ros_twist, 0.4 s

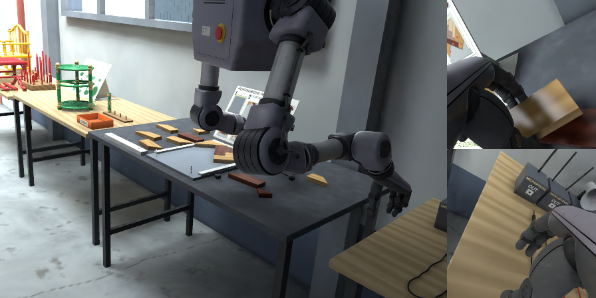R 292 -331 145, 0 0 -100, 100 0 0, 56, tips 15 11 124, 24 82 125, 5 82 125, -11 40 66, -27 38 59. L 434 346 81, 6 4 -100, -78 -62 -7, 44, tips 14 -17 124, 23 -76 125, 5 -76 125, -12 -42 56, -28 -39 51. Base. Camera -580 -1014 613, 46 84 -30, 89 -46 7

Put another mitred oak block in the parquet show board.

right_twist: {linear: {x: 0.000, y: 0.000, z: 0.000}, angular: {x: 0.00, y: 0.00, z: 0.00}}
right_gripper: {position: 0.056}
right_thumb: {thumb_x: 0.000, thumb_y: 0.000, thumb_z: 0.000}
right_index: {index_x: 0.000, index_y: 0.000, index_z: 0.000}
right_middle: {middle_x: 0.000, middle_y: 0.000, middle_z: 0.000}
right_ring: {ring_x: 0.000, ring_y: 0.000, ring_z: 0.000}
right_little: {little_x: 0.000, little_y: 0.000, little_z: 0.000}
left_twist: {linear: {x: -0.063, y: 0.039, z: -0.008}, angular: {x: 0.01, y: 0.01, z: 0.23}}
left_gripper: {position: 0.029}
left_thumb: {thumb_x: 0.000, thumb_y: 0.000, thumb_z: 0.000}
left_index: {index_x: 0.000, index_y: 0.000, index_z: 0.000}
left_middle: {middle_x: 0.000, middle_y: 0.000, middle_z: 0.000}
left_ring: {ring_x: 0.000, ring_y: 0.000, ring_z: 0.000}
left_little: {little_x: 0.000, little_y: 0.000, little_z: 0.000}
cmd_vel: {linear: {x: 0.000, y: 0.000}, angular: {z: 0.000}}
